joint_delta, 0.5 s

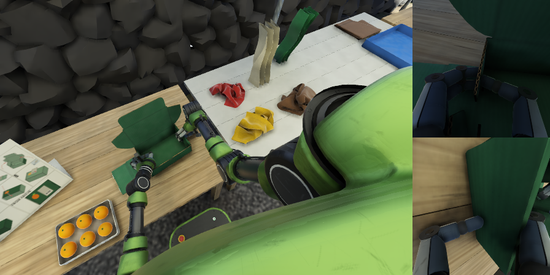R joints 0 18 71 -2 -85 -99, 569 -137 815, -5 61 -79, -16 78 61, 3, tips 0 -6 117, 12 15 130, -12 14 131. L joints -17 -9 90 40 -23 66, 571 105 833, 82 18 -54, 20 -98 -3, 0, tips 0 5 126, 12 -8 131, -12 -9 130. Torso joints 680. Base. Head -29 60. Camera 84 -30 1670, 44 -24 -87, -48 -88 0

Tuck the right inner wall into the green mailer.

R503507462512523493497t500494509i500491497m500492497 L503498502520497478500t500485488i500513492m500517490 T498 B500500500
